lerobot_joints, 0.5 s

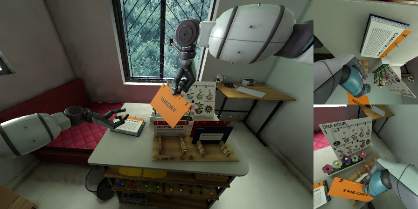R joints 143 38 -96 99 101 -98 128, 723 -99 343, -16 46 -87, 34 -80 -49, 0, tips 22 51 153, 26 66 155, 9 56 79. L joints 91 65 -71 98 -33 45 -55, 770 201 176, 47 -84 26, 26 41 87, 7, tips 21 -39 153, 23 -78 155, 9 -54 93. Torso joints 380. Base. Head 0 32. Camera 242 0 572, 85 0 -53, 0 -100 0
{"right_j1.pos": 143.0, "right_j2.pos": 38.4, "right_j3.pos": -96.3, "right_j4.pos": 99.0, "right_j5.pos": 100.7, "right_j6.pos": -98.2, "right_j7.pos": 127.7, "right_grip.pos": 0, "right_thumb_x.pos": 21.9, "right_thumb_y.pos": 50.6, "right_thumb_z.pos": 152.8, "right_index_x.pos": 26.0, "right_index_y.pos": 66.4, "right_index_z.pos": 155.0, "right_middle_x.pos": 8.7, "right_middle_y.pos": 55.8, "right_middle_z.pos": 79.0, "left_j1.pos": 90.6, "left_j2.pos": 64.9, "left_j3.pos": -71.1, "left_j4.pos": 98.3, "left_j5.pos": -33.3, "left_j6.pos": 44.5, "left_j7.pos": -55.0, "left_grip.pos": 6, "left_thumb_x.pos": 21.4, "left_thumb_y.pos": -38.9, "left_thumb_z.pos": 153.1, "left_index_x.pos": 23.4, "left_index_y.pos": -78.0, "left_index_z.pos": 154.7, "left_middle_x.pos": 8.9, "left_middle_y.pos": -54.0, "left_middle_z.pos": 92.7, "t1.pos": 380.4, "forward.pos": 0.0, "left.pos": 0.0, "turn_left.pos": 0.0, "pan.pos": -0.1, "tilt.pos": 32.0}

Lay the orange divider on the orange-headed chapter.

{"right_j1.pos": 138.1, "right_j2.pos": 26.4, "right_j3.pos": -94.4, "right_j4.pos": 80.4, "right_j5.pos": 114.5, "right_j6.pos": -95.1, "right_j7.pos": 146.6, "right_grip.pos": 0, "right_thumb_x.pos": 24.4, "right_thumb_y.pos": 64.6, "right_thumb_z.pos": 147.8, "right_index_x.pos": 27.6, "right_index_y.pos": 52.6, "right_index_z.pos": 149.8, "right_middle_x.pos": 8.8, "right_middle_y.pos": 55.0, "right_middle_z.pos": 79.6, "left_j1.pos": 86.1, "left_j2.pos": 51.4, "left_j3.pos": -61.8, "left_j4.pos": 78.8, "left_j5.pos": -21.4, "left_j6.pos": 71.9, "left_j7.pos": -82.2, "left_grip.pos": 6, "left_thumb_x.pos": 21.8, "left_thumb_y.pos": -39.2, "left_thumb_z.pos": 153.1, "left_index_x.pos": 22.9, "left_index_y.pos": -77.6, "left_index_z.pos": 154.9, "left_middle_x.pos": 8.9, "left_middle_y.pos": -53.6, "left_middle_z.pos": 92.4, "t1.pos": 380.6, "forward.pos": 0.0, "left.pos": -0.1, "turn_left.pos": 0.0, "pan.pos": -0.1, "tilt.pos": 32.2}
